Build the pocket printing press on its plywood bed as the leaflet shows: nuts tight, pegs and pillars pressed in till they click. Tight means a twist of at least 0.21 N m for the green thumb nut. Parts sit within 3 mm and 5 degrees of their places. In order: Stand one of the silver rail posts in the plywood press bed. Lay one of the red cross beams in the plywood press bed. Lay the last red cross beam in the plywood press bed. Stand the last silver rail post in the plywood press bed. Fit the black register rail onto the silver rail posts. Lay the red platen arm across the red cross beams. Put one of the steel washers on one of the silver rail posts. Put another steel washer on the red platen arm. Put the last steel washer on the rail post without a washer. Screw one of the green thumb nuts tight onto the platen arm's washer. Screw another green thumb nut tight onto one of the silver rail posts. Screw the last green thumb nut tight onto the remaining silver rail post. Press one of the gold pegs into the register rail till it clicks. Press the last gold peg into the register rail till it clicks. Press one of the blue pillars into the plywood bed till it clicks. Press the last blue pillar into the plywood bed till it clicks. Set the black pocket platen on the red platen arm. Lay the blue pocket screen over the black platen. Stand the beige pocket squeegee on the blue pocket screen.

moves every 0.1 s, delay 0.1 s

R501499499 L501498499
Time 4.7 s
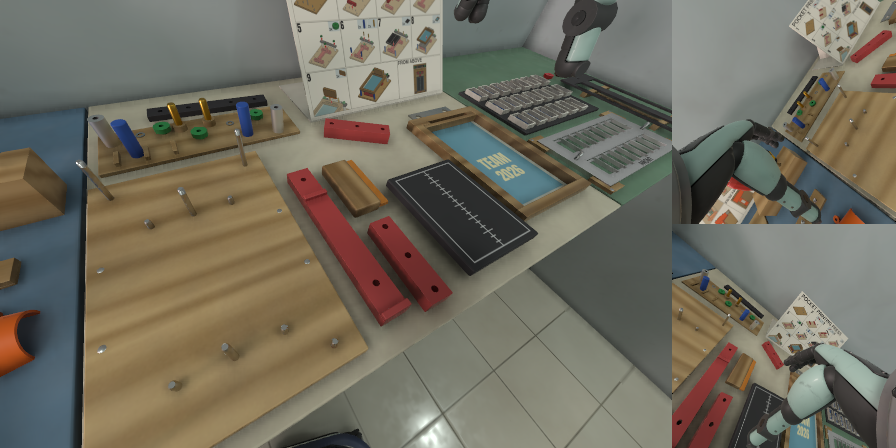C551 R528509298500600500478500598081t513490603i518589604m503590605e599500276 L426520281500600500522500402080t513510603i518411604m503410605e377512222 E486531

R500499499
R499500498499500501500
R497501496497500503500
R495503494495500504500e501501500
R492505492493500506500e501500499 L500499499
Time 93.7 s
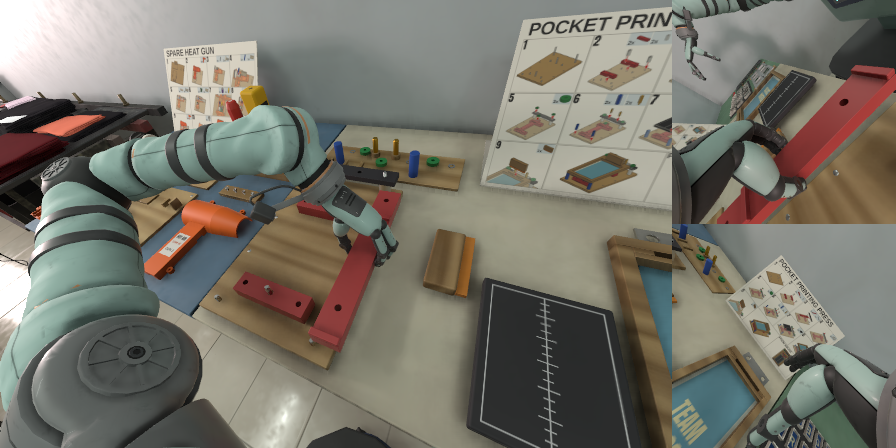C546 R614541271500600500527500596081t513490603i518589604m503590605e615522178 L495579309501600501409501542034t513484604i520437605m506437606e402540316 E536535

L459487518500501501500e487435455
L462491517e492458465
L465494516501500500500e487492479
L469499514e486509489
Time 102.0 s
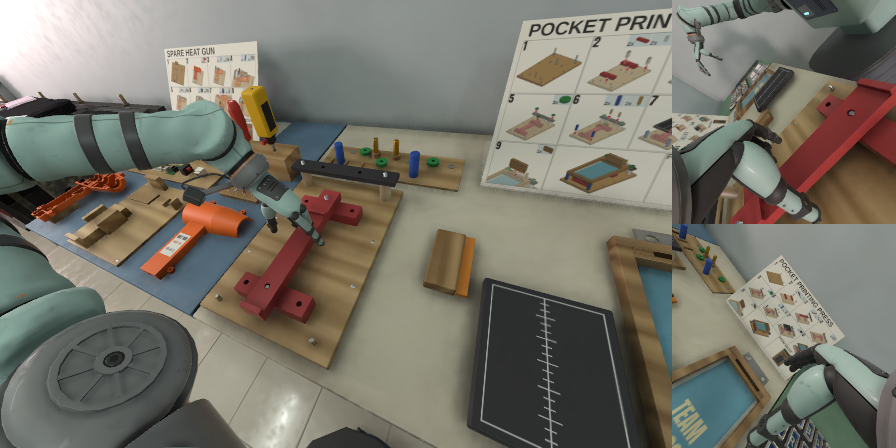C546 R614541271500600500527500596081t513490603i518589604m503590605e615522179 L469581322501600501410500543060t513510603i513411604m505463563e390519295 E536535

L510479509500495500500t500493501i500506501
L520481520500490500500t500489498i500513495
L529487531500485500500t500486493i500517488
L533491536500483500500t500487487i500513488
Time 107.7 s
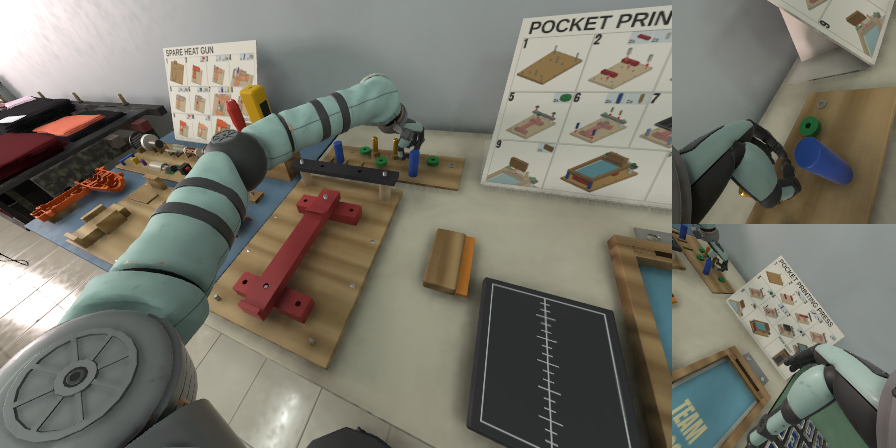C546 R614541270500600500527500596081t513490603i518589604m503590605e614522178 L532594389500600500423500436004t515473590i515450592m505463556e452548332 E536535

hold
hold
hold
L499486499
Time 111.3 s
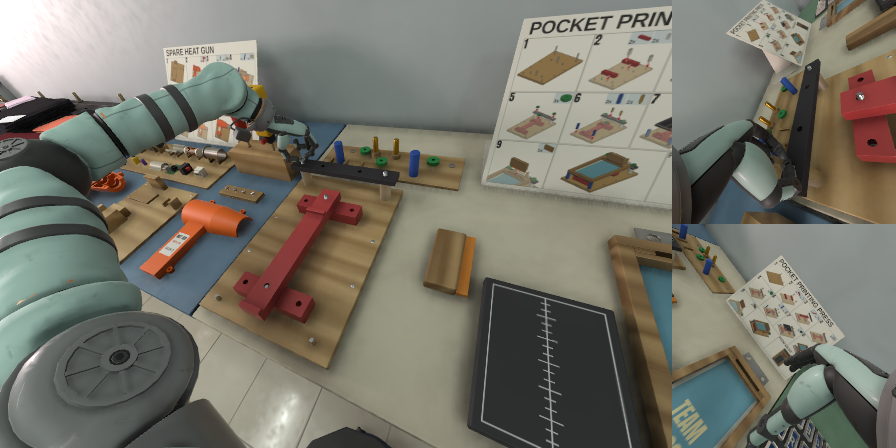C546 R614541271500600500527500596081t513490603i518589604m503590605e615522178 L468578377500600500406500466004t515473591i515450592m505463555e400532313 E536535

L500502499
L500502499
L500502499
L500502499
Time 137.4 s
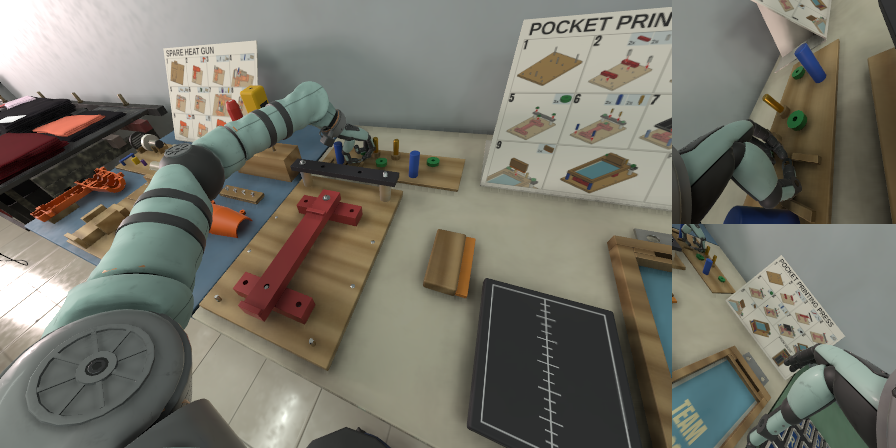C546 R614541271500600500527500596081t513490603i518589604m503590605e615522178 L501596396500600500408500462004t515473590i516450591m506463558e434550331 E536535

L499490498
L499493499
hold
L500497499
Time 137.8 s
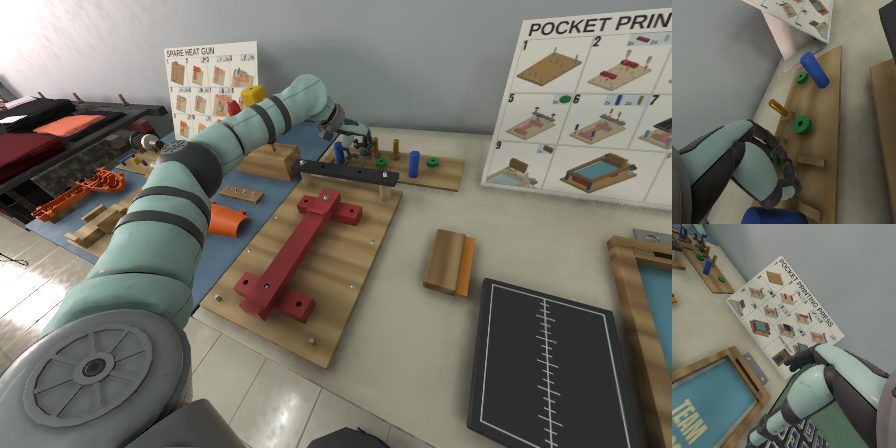C546 R614541271500600500527500596081t513490603i518589604m503590605e615522178 L501593396500600500408500462004t515473590i515450591m506463556e434548331 E536535

hold
hold
hold
L500487498
L500476497
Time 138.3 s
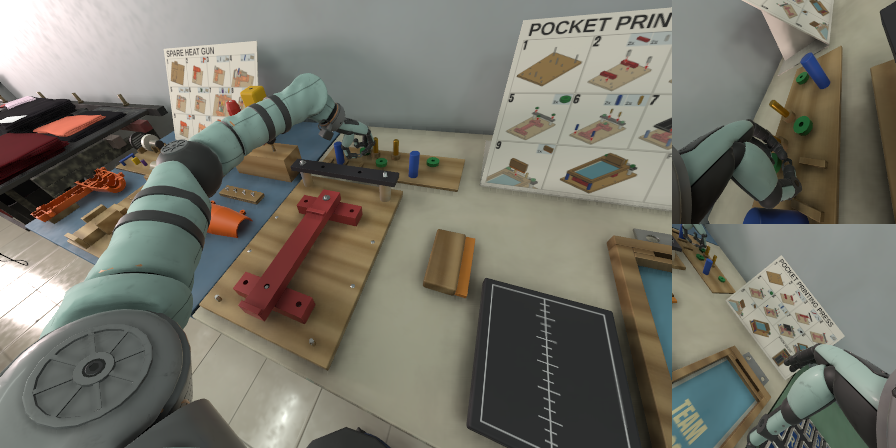C546 R614541271500600500527500596081t513490603i518589604m503590605e615522178 L501593396500600500408500462004t515473590i515450591m506463556e434548331 E536535

L502469490
L505467480
L508472467500499500500
L512479457
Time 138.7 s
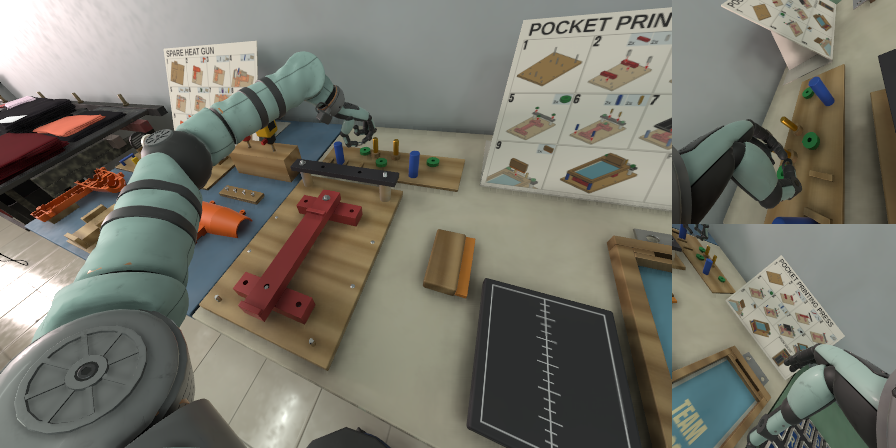C546 R614541271500600500527500596081t513490603i518589604m503590605e615522178 L502581392500600500408500462004t515473590i515450591m506463556e431542330 E536535

L513485452499499500500e484485493
L514489451499499500500e489484494
L514494451499499500500e491490495
L513498453499499500500
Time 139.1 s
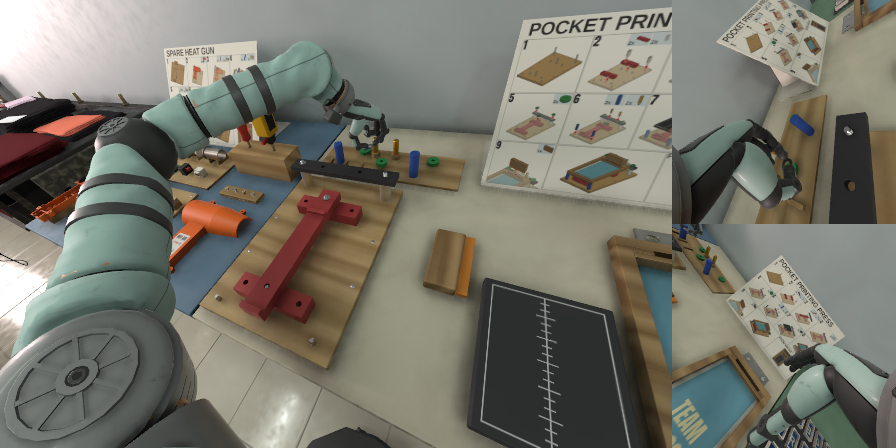C546 R614541271500600500527500596081t513490603i518589604m503590605e615522178 L507575375500600500408500460004t515473590i515450591m506463556e423535327 E536535

L510505463499499500500
L507509476
L503508488
L500505496
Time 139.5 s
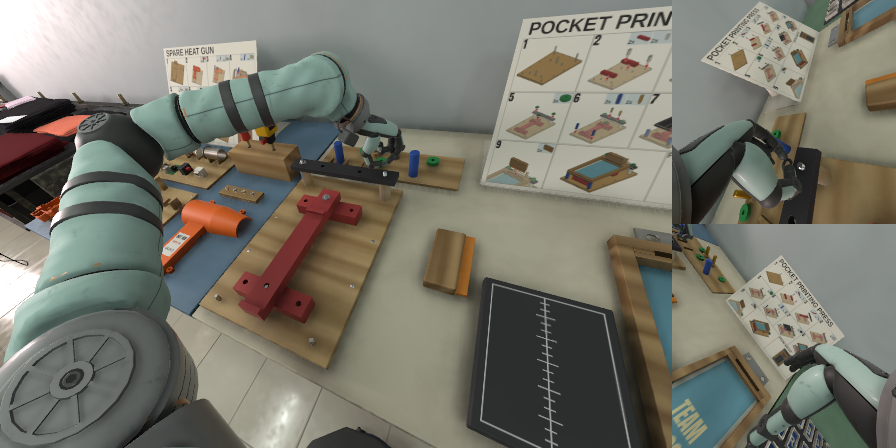C546 R614541271500600500527500596081t513490603i518589604m503590605e615522179 L512576357500600500409500458004t515473590i515450591m506463556e420533326 E536535

L499502499
hold
L500499499
hold
hold
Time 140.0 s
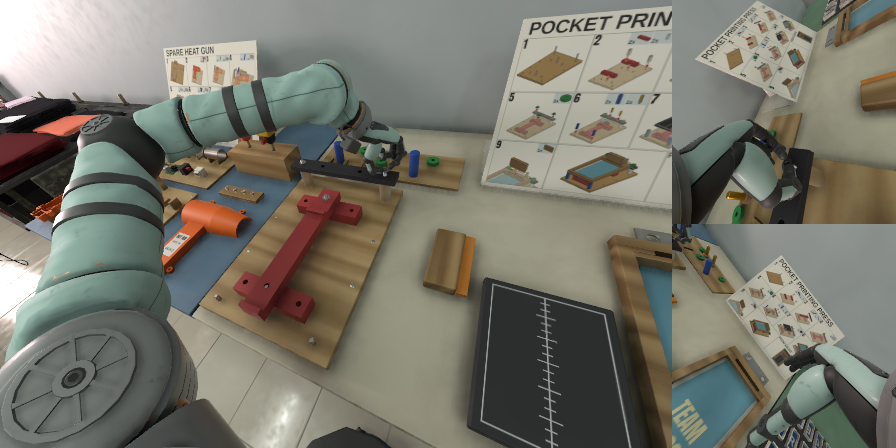C546 R614541271500600500527500596081t513490603i518589604m503590605e615522178 L512578356500600500409500458004t515473590i515450591m506463556e420534326 E536535

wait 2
L499499499
L499500498
L499501498
L499502499
L500502499
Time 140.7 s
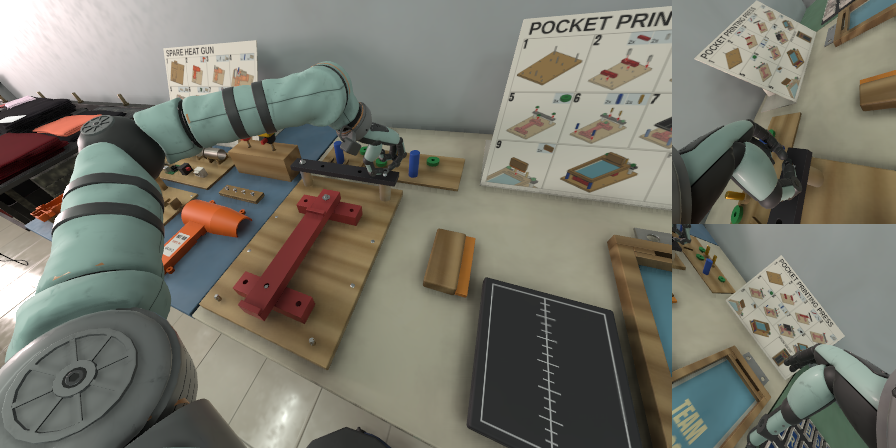C546 R614541271500600500527500596081t513490603i518589604m503590605e615522178 L512579356500600500409500459004t515473590i515450591m506463556e420534326 E536535

L500502499
L499503499
L499503499
hold
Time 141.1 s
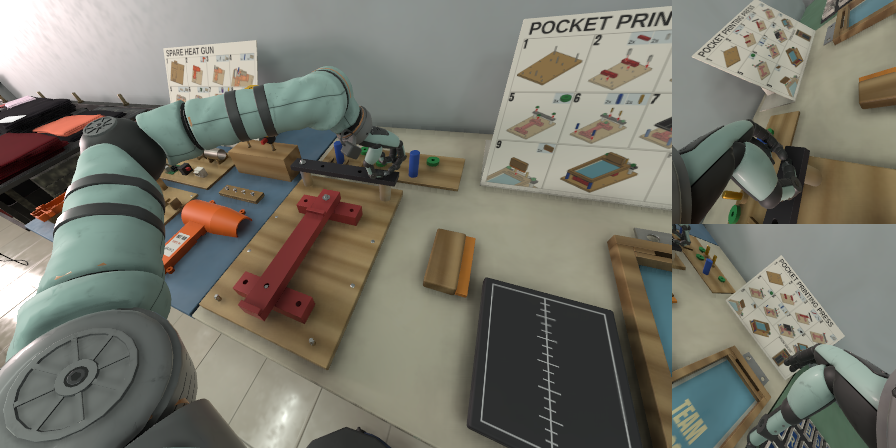C546 R614541271500600500527500596081t513490603i518589604m503590605e615522178 L512580356500600500409500459004t515473590i515450591m506463556e420535326 E536535

hold
hold
Lt499498499i500502499
Lt500499500i500501500
Lt500501500i500499500
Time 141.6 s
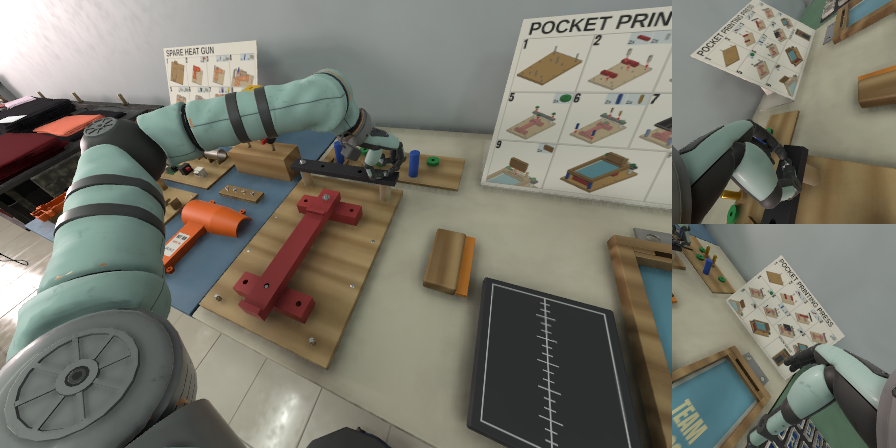C546 R614541271500600500527500596081t513490603i518589604m503590605e615522178 L512581356500600500409500459004t515473590i515450591m506463556e420535326 E536535

Lt500502500i500498500
Lt500503500i500497500
Lt500504500i500496500
hold
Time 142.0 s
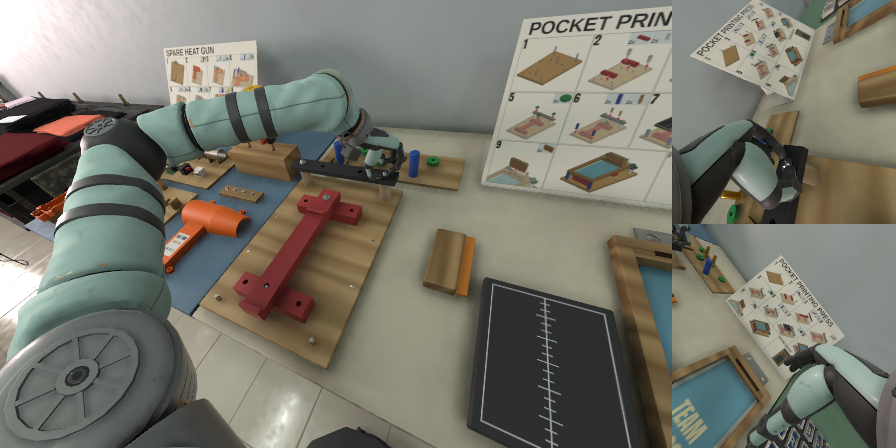C546 R614541271500600500527500596081t513490603i518589604m503590605e615522178 L512581356500600500409500459005t515474590i515449591m506463556e420535326 E536535

hold
L500495499i499498500
L500487499
L499480499t500499500m500500503
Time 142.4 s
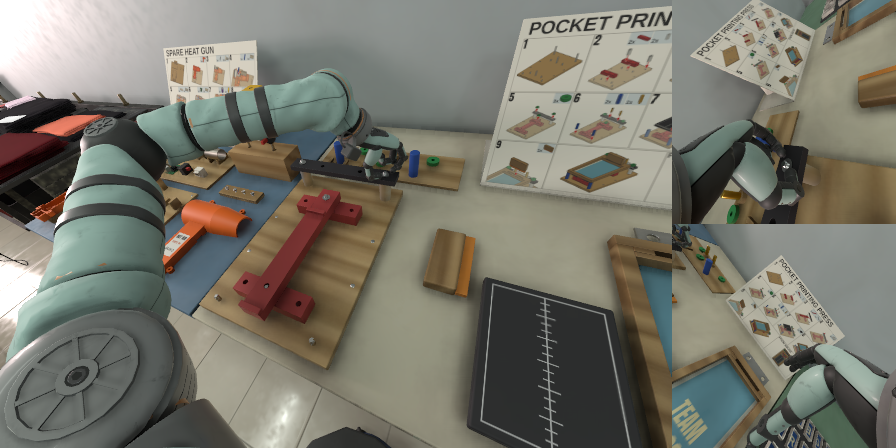C546 R614541271500600500527500596081t513490603i518589604m503590605e615522178 L512581356500600500409500459010t515478590i515446591m506463556e420535326 E536535

L499477500m500500504
L500480500m500500505
L500489499
Lm500500503
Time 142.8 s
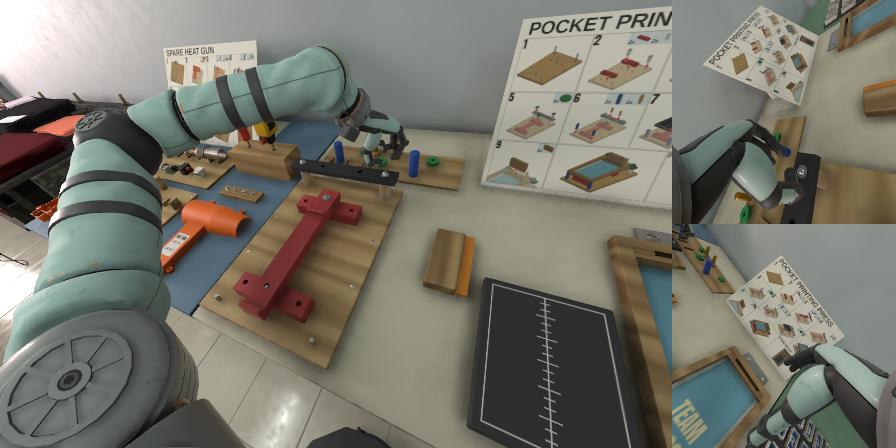C546 R614541271500600500527500596081t513490603i518589604m503590605e615522178 L512572356500600500409500458010t515477590i515445591m506464560e420532326 E536535

hold
Li500500501
Lt500500501i500500502
Lt500504506i500494508m499500507
Lt500515513i501482513m499495523
Lt500525513i504472511m499473538
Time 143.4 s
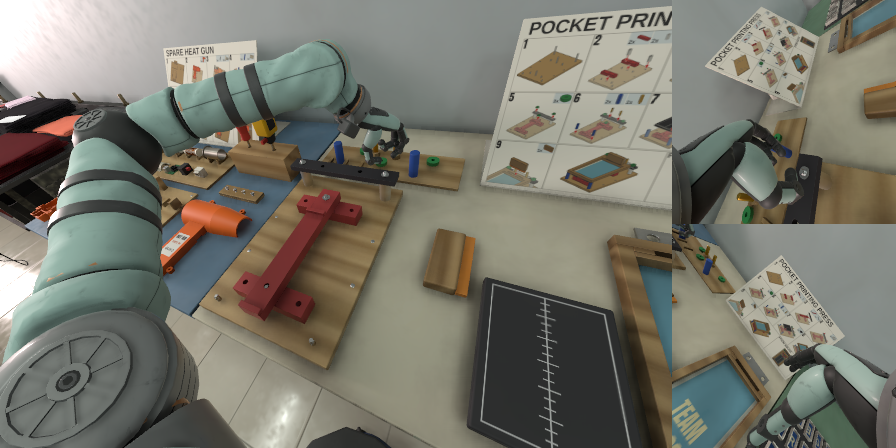C546 R614541271500600500527500596081t513490603i518589604m503590605e615522178 L512572356500600500409500459011t515478592i514443595m505464564e420532325 E536535

Lt499528506i505475504m501454533
Lt498518501i503491500m502458519
Lt498510499i502496499m500472504
Lm500486500
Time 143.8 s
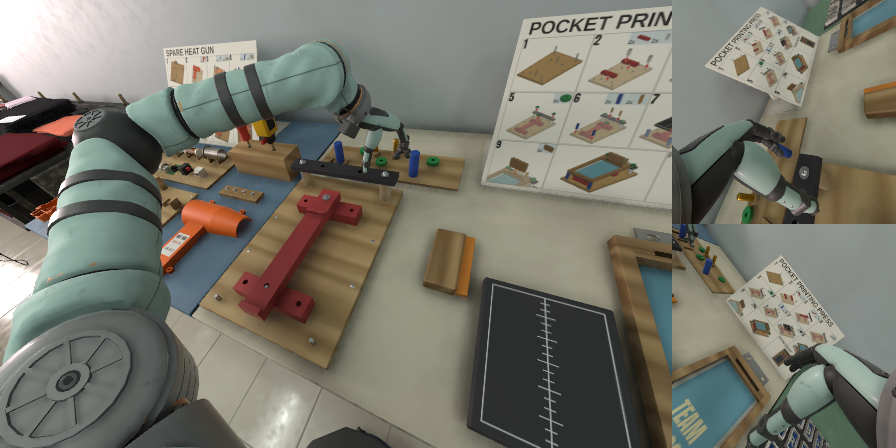C546 R614541271500600500527500596081t513490603i518589604m503590605e615522178 L512572356500600500409500459075t514506604i519413605m505425605e420532325 E536535

hold
hold
L499498502501495500500t500496501i500504501m500505500
L499498505501490500500t500490501i500510501m500511500
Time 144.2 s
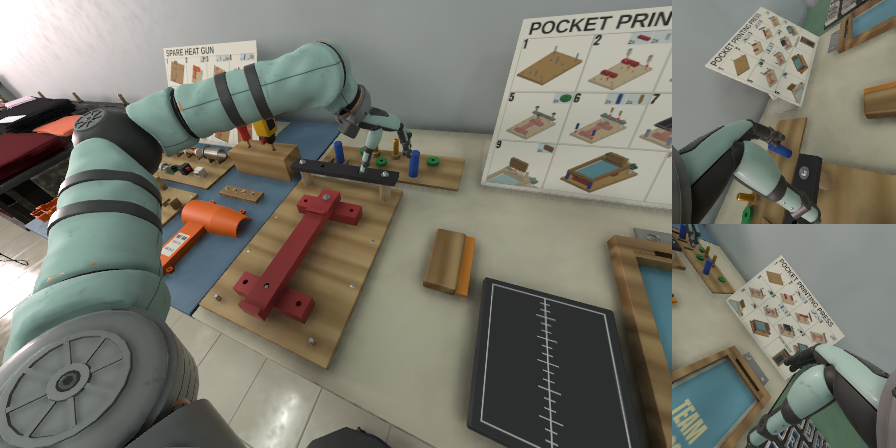C546 R614541271500600500527500596081t513490603i518589604m503590605e615522178 L512572356500600500409500459080t512510603i520411604m506411606e420532325 E536535

L500497507500486500500t500486501i500513501m500511500
L500497509500483500500t500487500i500511500m500511500
L500498510500482500500t500489500i500510500m500511500
L500498510501482500500t500489500i500510500m500512500
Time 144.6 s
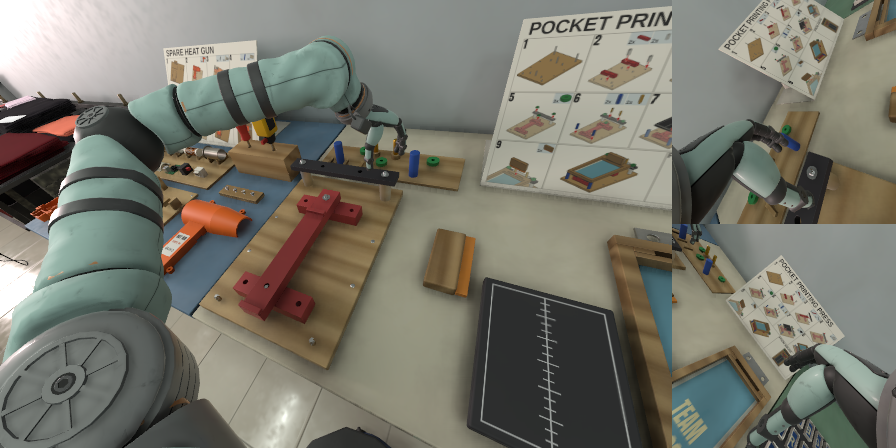C546 R614541271500600500527500596081t513490603i518589604m503590605e615522178 L512572359500600500419500441060t513497605i520425606m506423606e422531326 E536535

L500497511501481500500t500494500i500508500m500505500
L500497510500481500500t500496500i500504500m500505500
L500498510500481500500
L500498510501482500500t500494499i500502499m500504499
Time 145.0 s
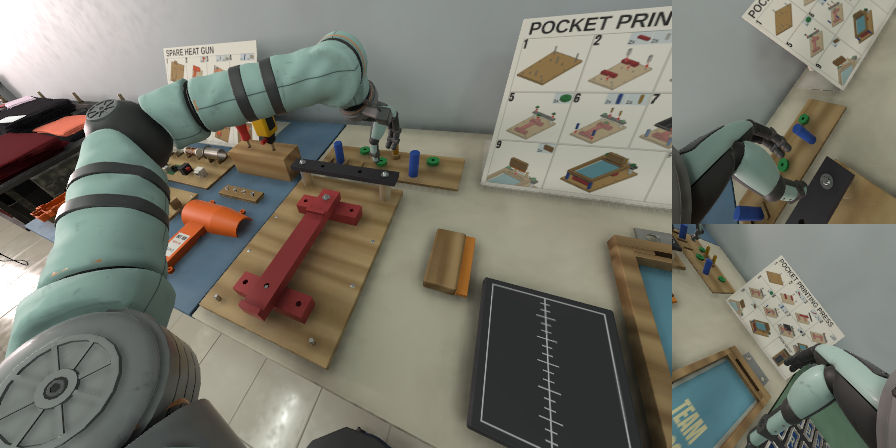C546 R614541271500600500527500596081t513490603i518589604m503590605e615522178 L513571364500600499439500421041t513488605i520435606m506433606e426530327 E536535

L500497510501482500500t500501500m500501500
L499498511500481500500t500499500i500501500e515495503
L500498510500481500500t500501500i500499500
L500497510501482500500
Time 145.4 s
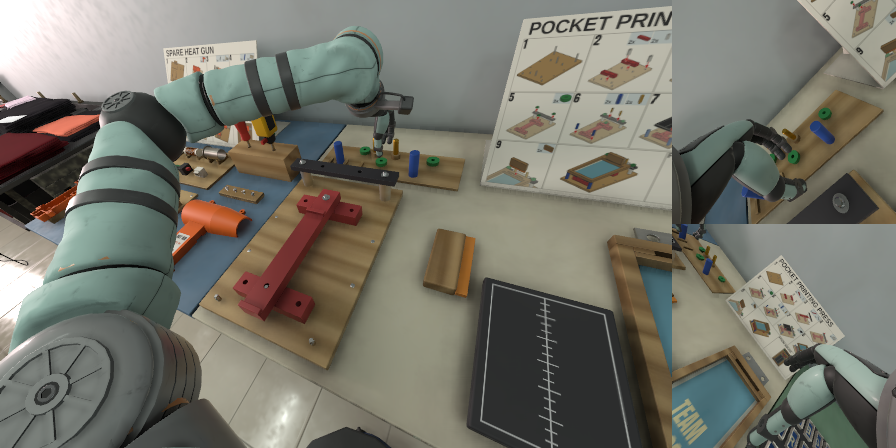C546 R614541271500600500527500596081t513490603i518589604m503590605e615522178 L513571369500600499464499407036t513486604i520437605m506436605e431529328 E536535

L500497510501482500500
L500498510501482501500
L500498510500482501500
L500498510500481500500
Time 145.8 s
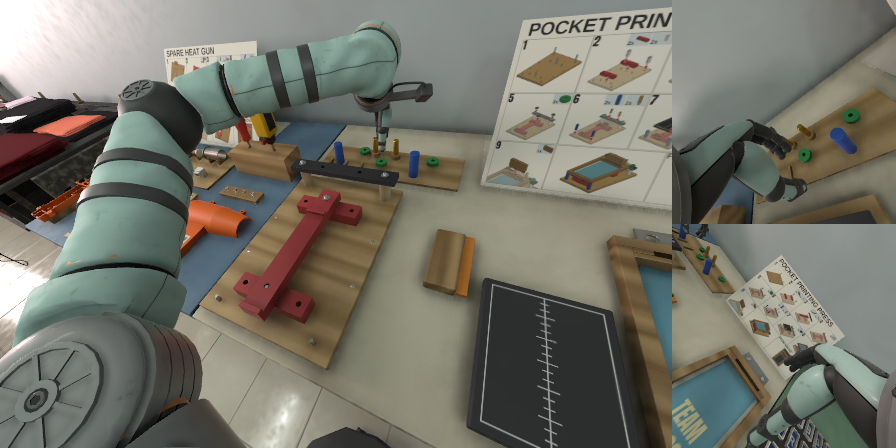C546 R614541271500600500527500596081t513490603i518589604m503590605e615522178 L513571374500600500491500400037t513485604i520436605m506436606e438527329 E536535

L499499510501481500500
L499501510501482500500
L500503510500482500500
L500505510500482500500
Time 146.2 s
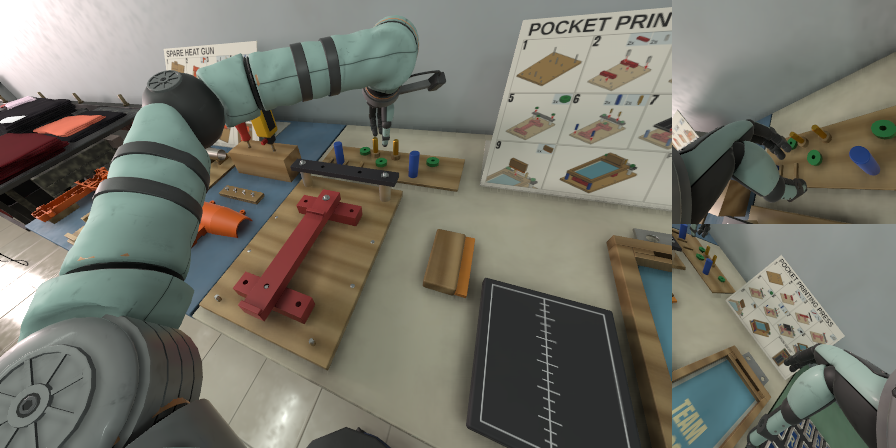C546 R614541271500600500527500596081t513490603i518589604m503590605e615522178 L513571379500600500520500402037t513486604i520436605m506436606e447526330 E536535

L500505510501482500500
L500505510501481500500
L499505510501481501500
L499506510501482500500
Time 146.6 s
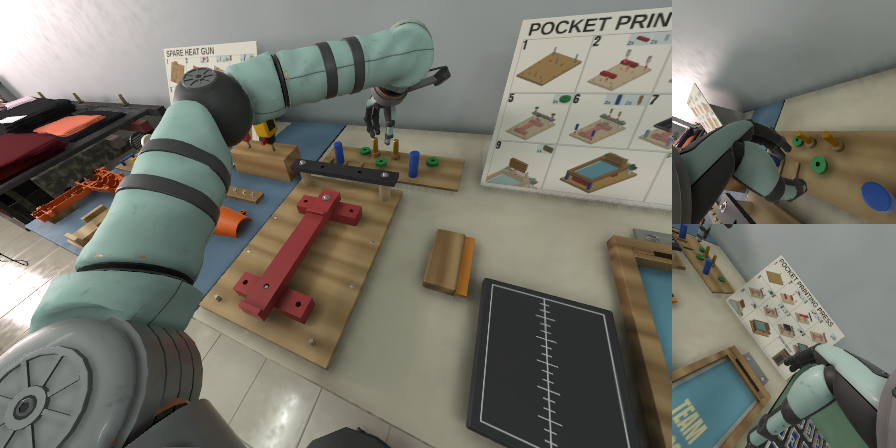C546 R614541271500600500527500596081t513490603i518589604m503590605e615522178 L514574384500600500543500410037t513486604i520436605m506436606e456527330 E536535

L500512509501483500500
L500518508500485500500
L499523505500491500500
L498524501
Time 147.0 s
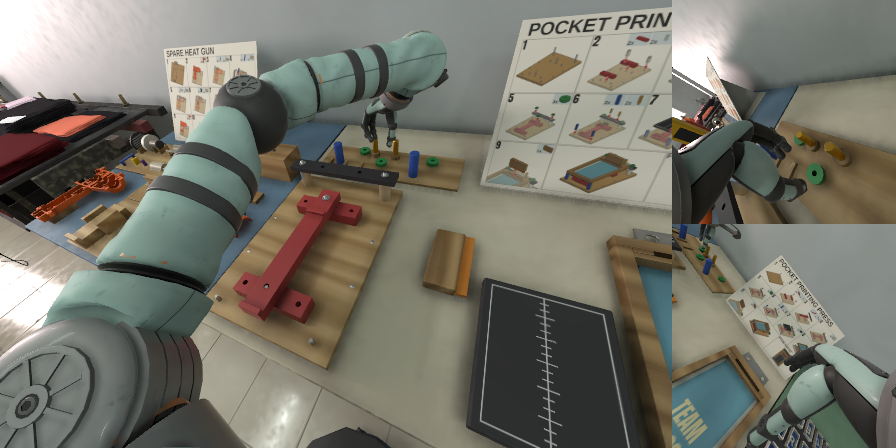C546 R614541271500600500527500596081t513490603i518589604m503590605e614522178 L514579388500600500566500425037t513486604i520436605m506436606e467532329 E536535

L498516499501499500500
L499507498
L499501498
hold
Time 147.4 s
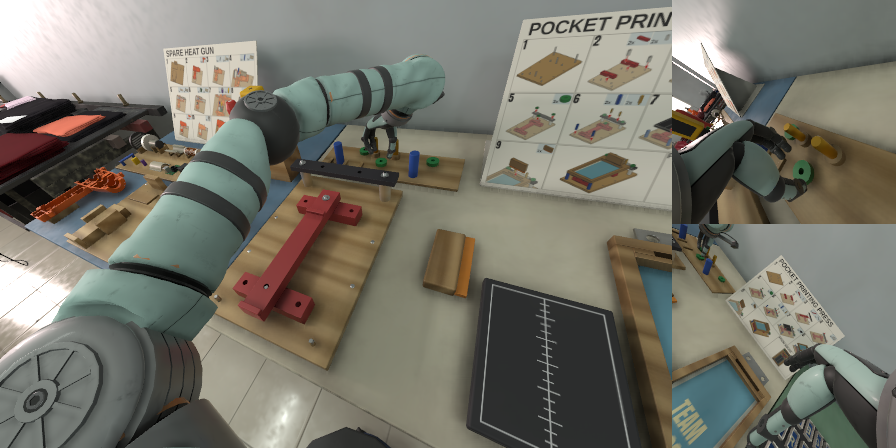C546 R614541271500600500527500596081t513490603i518589604m503590605e614522178 L514588389500600500571500429037t513486604i520436605m506436606e469536329 E536535

hold
hold
L499505498
L498511497
L498513497
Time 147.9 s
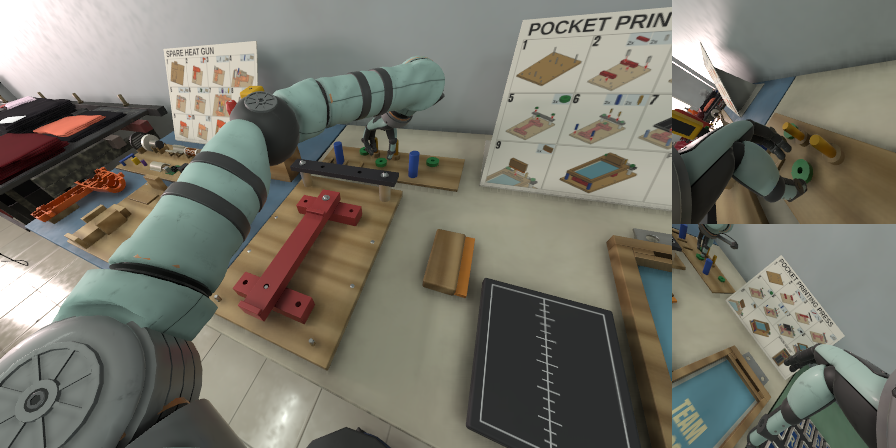C546 R614541271500600500527500596081t513490603i518589604m503590605e614522178 L514589389500600500571500429037t513486604i520436605m506436606e469536329 E536535

L499512499
L499507499
hold
hold
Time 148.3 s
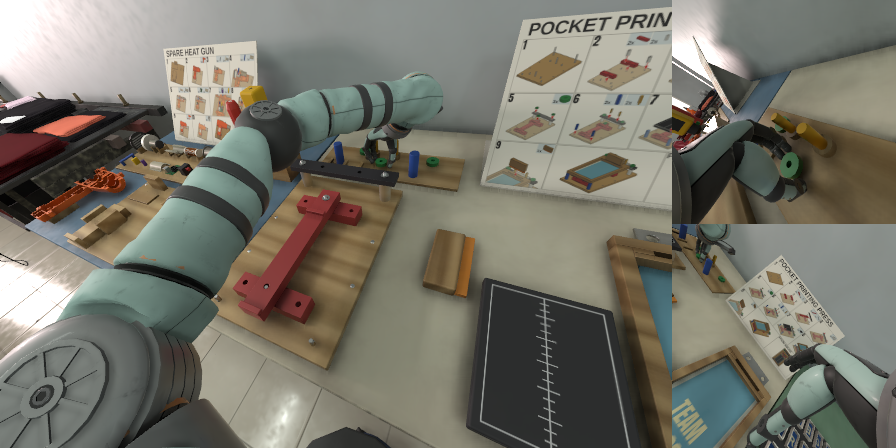C546 R614541271500600500527500596081t513490603i518589604m503590605e614522178 L514594389500600500571500429037t513486604i520436605m506436606e469539329 E536535

Lt500497500i500502500m500504499
Lt500495500i500504500m500506499
Li500504500m500505500
Lt500496500i500504500m500504500
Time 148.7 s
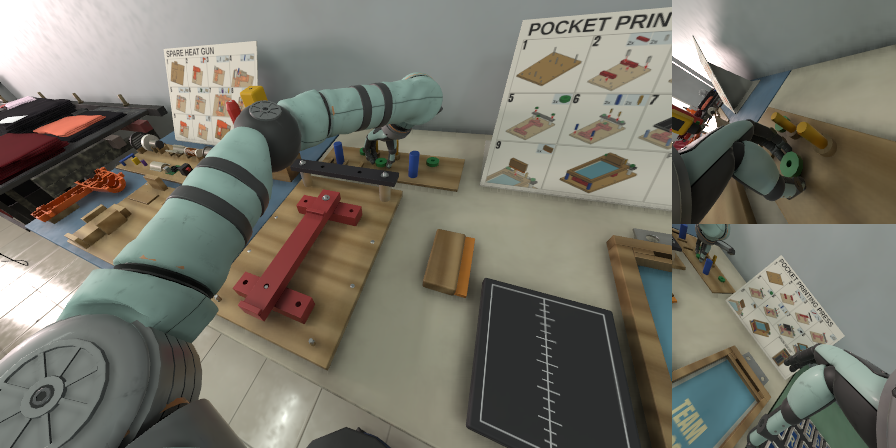C546 R614541271500600500527500596081t513490603i518589604m503590605e614522178 L514594389500600500571500429030t513482604i520438605m506440605e468539330 E536535

Lt500496500i500504500m500504500
Li500504500m500505500
Lt500501500i500504500m500499500
Lt500497499i500501500m500501499
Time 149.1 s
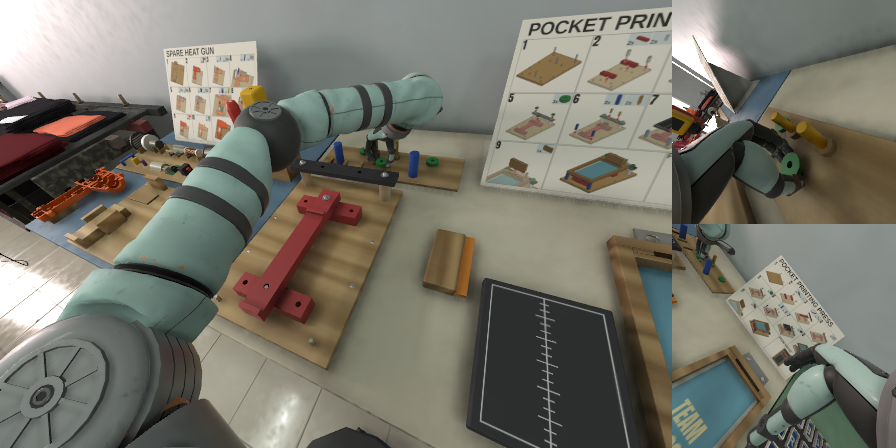C546 R614541271500600500527500596081t513490603i518589604m503590605e614522178 L514594389500600500571500429025t513481605i520442605m506444606e468539330 E536535

Lt501491498i500502499m500503498
Lt501486497i499503499m500506498
L499497499t501490498m500504499
L499491499m499505499
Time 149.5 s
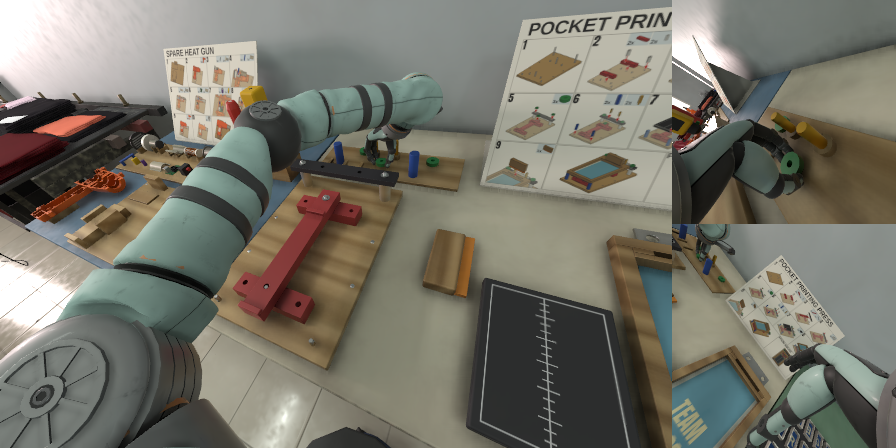C546 R614541271500600500527500596081t513490603i518589604m503590605e614522178 L514594389500600500571500429023t513478604i520442605m506443605e468539330 E536535

L499485499
L498483499
L498484499
L499489498
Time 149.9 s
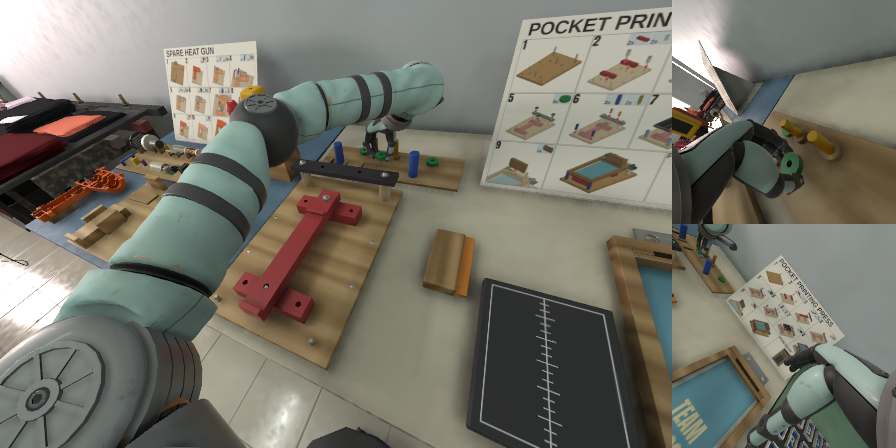C546 R614541271500600500527500596081t513490603i518589604m503590605e614522178 L514589389500600500571500429023t513479604i520442605m505444605e468536329 E536535

L499494499
L499496499
hold
hold
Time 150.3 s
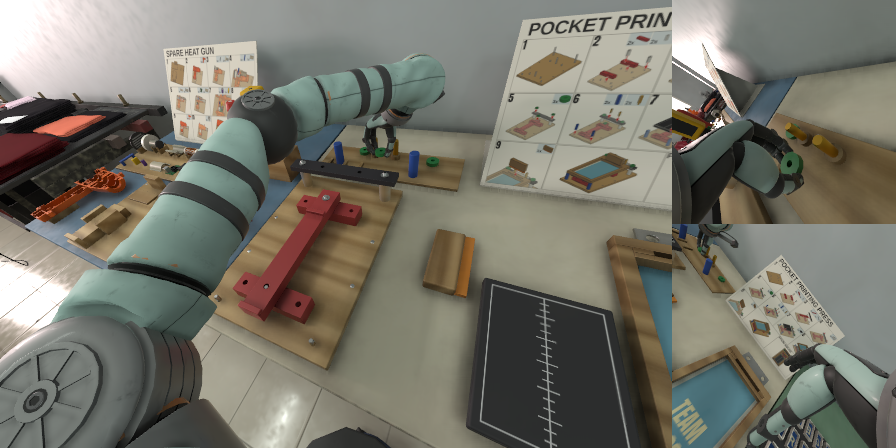C546 R614541271500600500527500596081t513490603i518589604m503590605e614522178 L514587389500600500571500429023t513479604i520442605m505444605e468535329 E536535

hold
L497488496500501500500
L493478492500503500500
L485474483500507500500e473479501
L477474474500511500500t500490498i500505499
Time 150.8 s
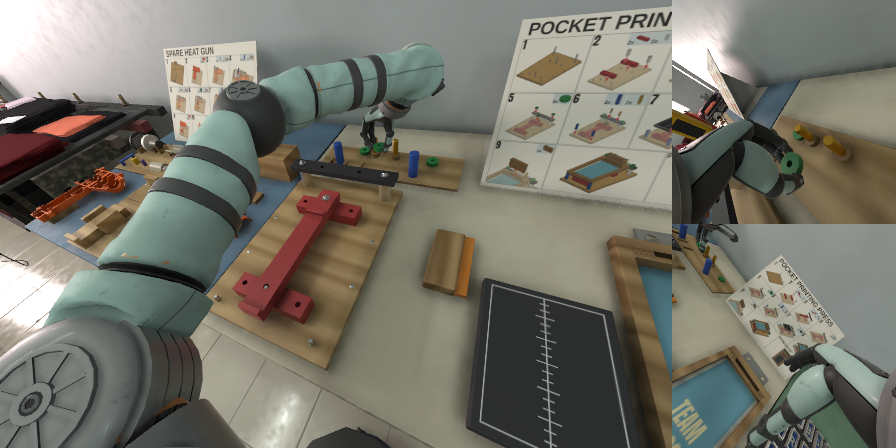C546 R614541271500600500527500596081t513490603i518589604m503590605e614522178 L512581386500600500568500427023t513479604i520442605m505444605e465532329 E536535

L472477468500513500500t500489497i500506498m501505498
L471482465499514500500t500488497m500506498
L470489464499515500500t501487497i499507499m500507498
L470494463499516500500
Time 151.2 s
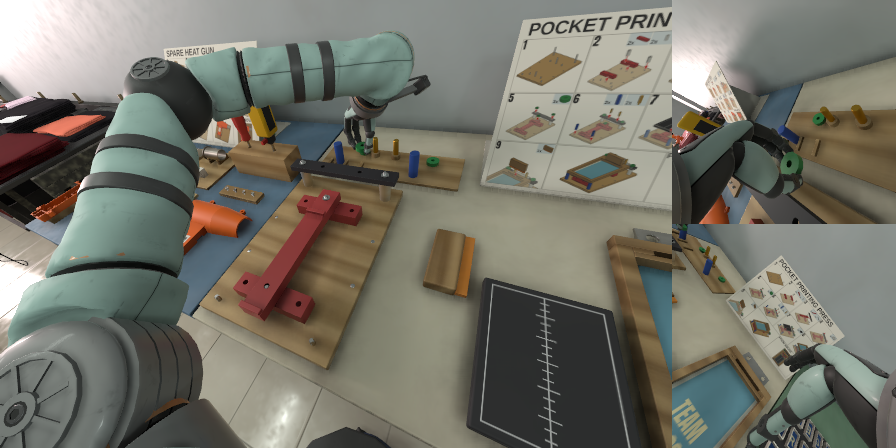C546 R614541271500600500527500596081t513490603i518589604m503590605e615522178 L501573373501600502552501414022t512478604i520443605m505444605e444523329 E536535

L469497462499516500500
L469499462499516500500
L470501463499515501500
L472503466499514501500
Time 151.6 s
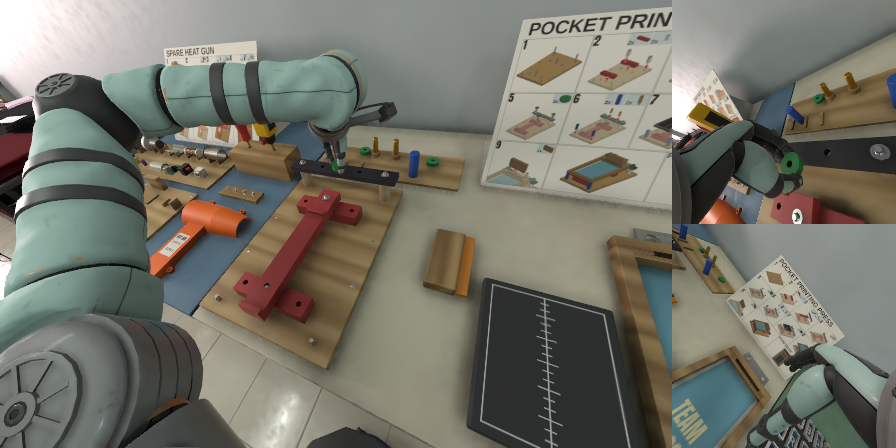C546 R614541271500600500527500596081t513490603i518589604m503590605e615522178 L487572357501600502529502404022t512478604i520443605m505444605e422521323 E536535

L481510477498510500500
L490515488498505500500
L496512495
L499506498
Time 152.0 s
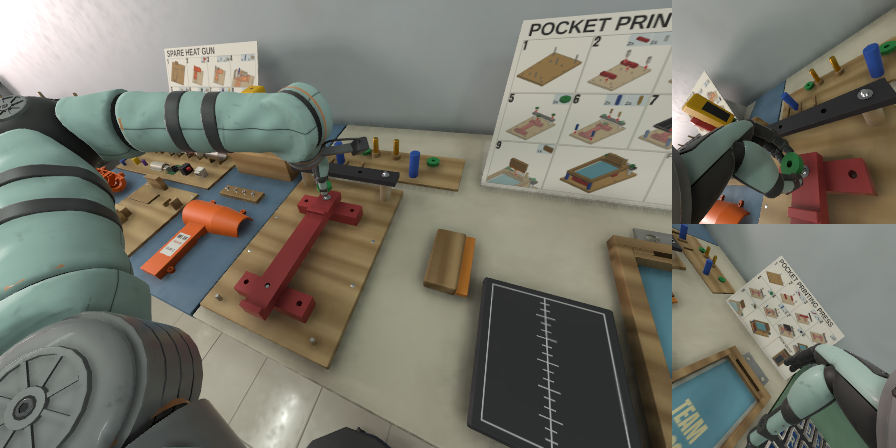C546 R614541271500600500527500596081t513490603i518589604m503590605e615522179 L481577349501600501517501401022t512478604i520443605m505444605e410523317 E536535

L499501499
L499499499
hold
hold
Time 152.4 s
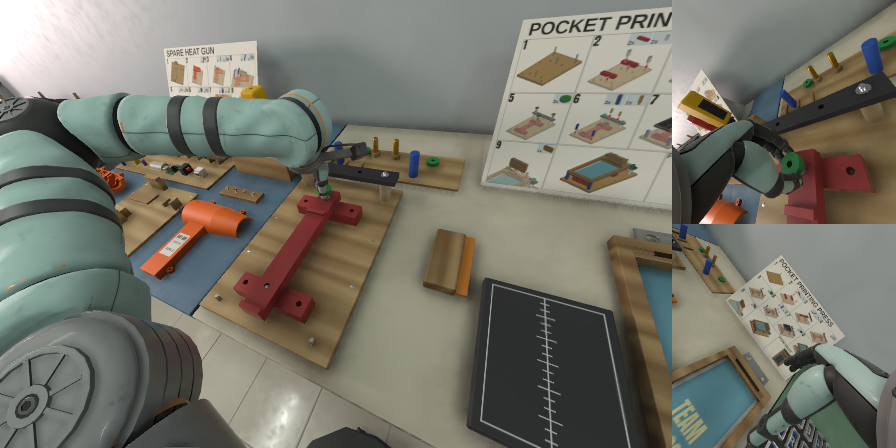C546 R614541271500600500527500596081t513490603i518589604m503590605e615522179 L481578348501600501517500401022t512478604i520443605m505444605e410524317 E536535

hold
L500500499501500500500
L499501499t503487497i499507498
L499501499501500499500
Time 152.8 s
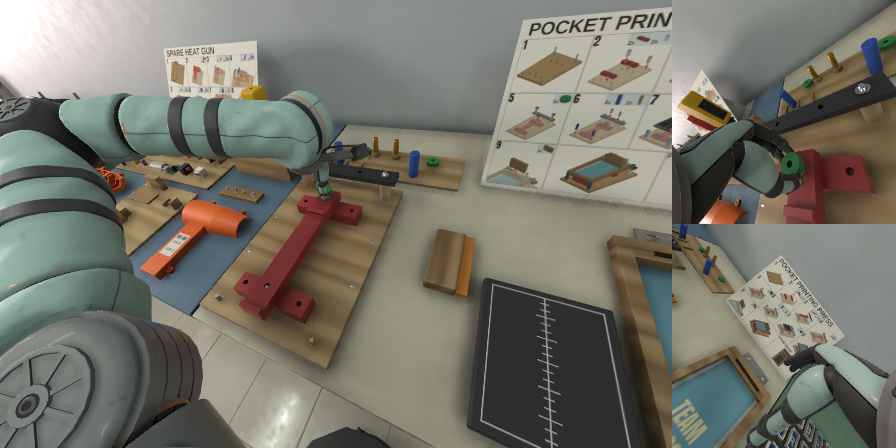C546 R614541271500600500527500596081t513490603i518589604m503590605e615522179 L481579348501600501517501401022t512478604i520443605m505444605e410524317 E536535

L499501499
L500502499499500501500
L500502499498504502500
L500500499498523501500
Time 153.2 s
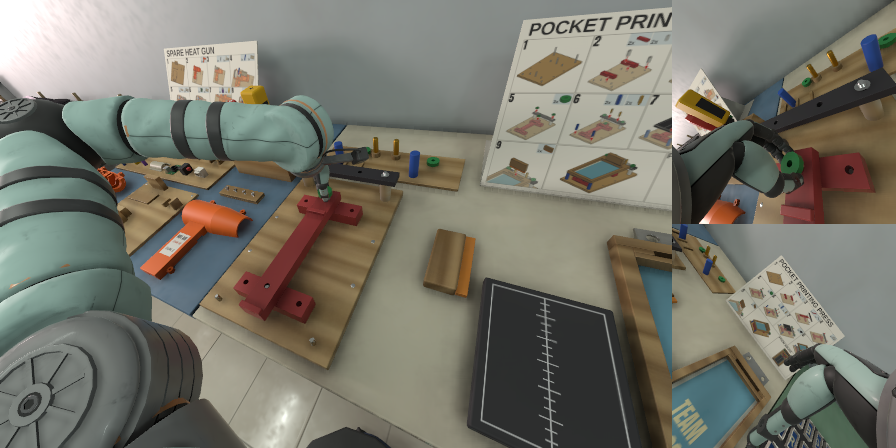C546 R614541271500600500527500596081t513490603i518589604m503590605e615522179 L481580349501600501516501401022t513478604i520443605m505445605e410524318 E536535

L500500499499544500500
L499500498500553500500
L499501498500555500500
L500501498499555499500
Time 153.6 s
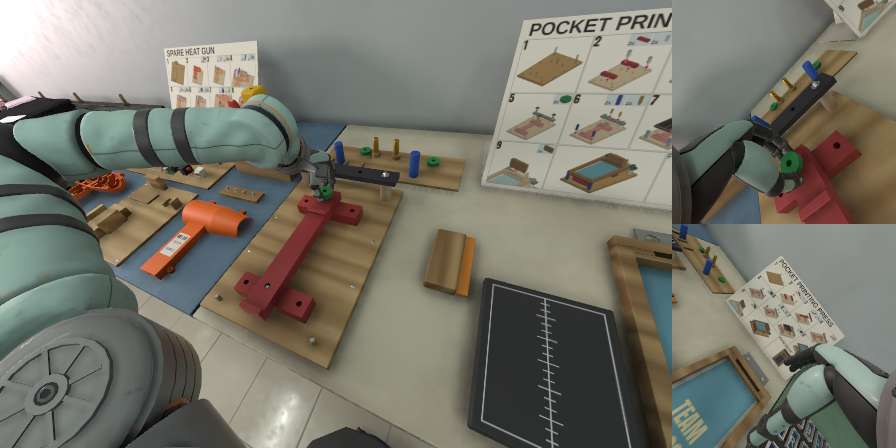C546 R614541271500600500527500596081t513490603i518589604m503590605e615522179 L481580349499600499454499411022t513477604i520442605m505444605e400525310 E536535

L500500498499554499500
L500500498500552499500
L499500498500550498500
L500499498500535498500
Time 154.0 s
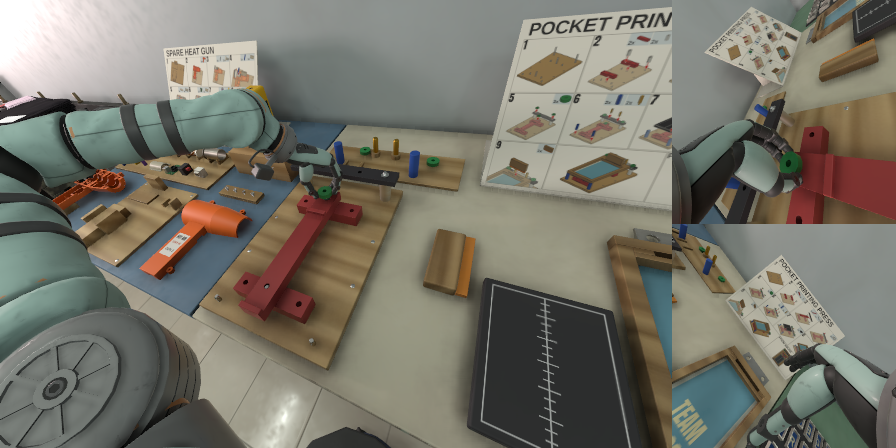C546 R614541271500600500527500596081t513490603i518589604m503590605e615522178 L481580349499600500405499470022t512477604i520442605m505444605e396525306 E536535

L500499498500515499500
hold
hold
Lt501490498i499507499m500506498
Lt501496499i499503499m500503499
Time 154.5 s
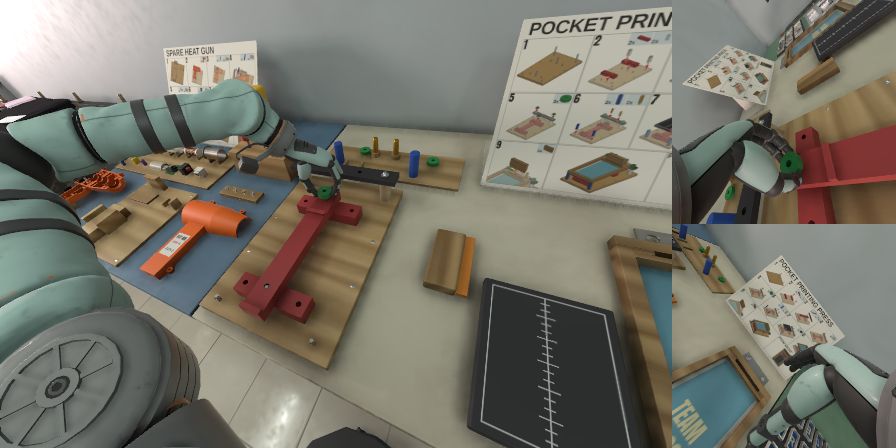C546 R614541271500600500527500596081t513490603i518589604m503590605e615522178 L481580349500600500400500492024t512479604i520441605m505443605e397526308 E536535

Lt500501500i500499500m500499500
Lm500499500
Lt500501500i500498500m500498500
Lt501502500i500498500m500498500
Lt501504500i500496500m500496500
Li500497500
Lt500502500i500500499
Lt500501500i500501500
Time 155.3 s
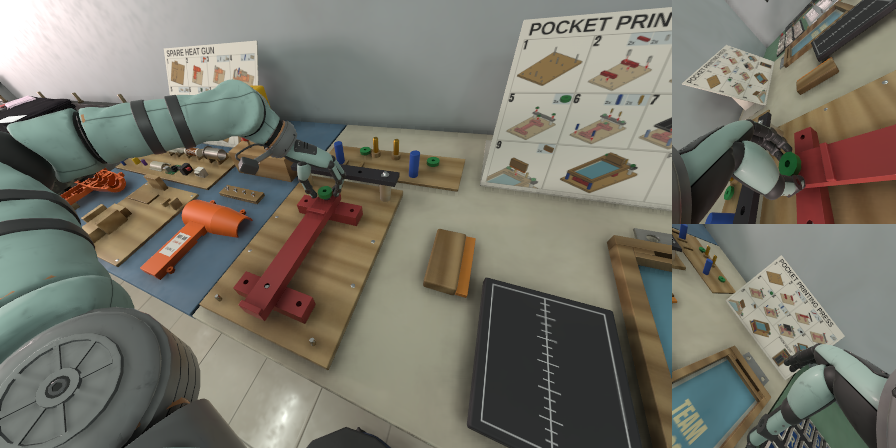C546 R614541271500600500527500596081t513490603i518589604m503590605e615522179 L481580349500600500400500492030t513482604i520437605m504439605e397526308 E536535

Lt500501500m501500500
L506498506
L513497514
L518497512
L521498505e517499514
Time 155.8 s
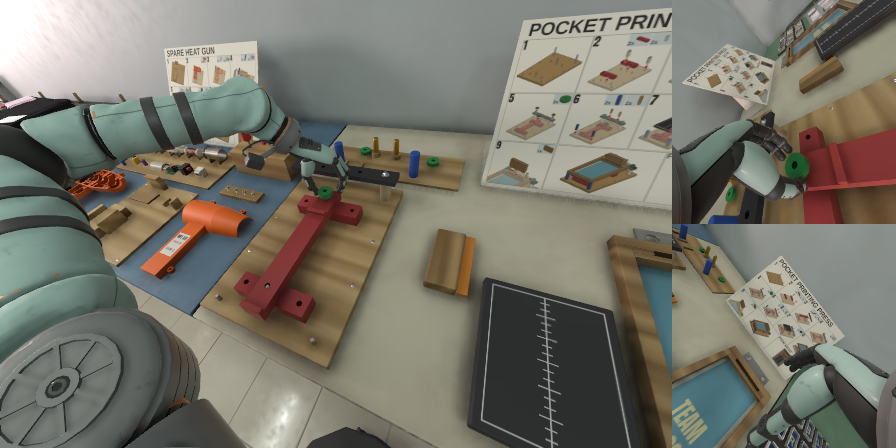C546 R614541271500600500527500596081t513490603i518589604m503590605e615522179 L483580351500600499400500492034t513485605i520438605m505438605e401526311 E536535

L519498494t500494500
L514497484t502493500
L504497479t504493500
L494498478t507497500
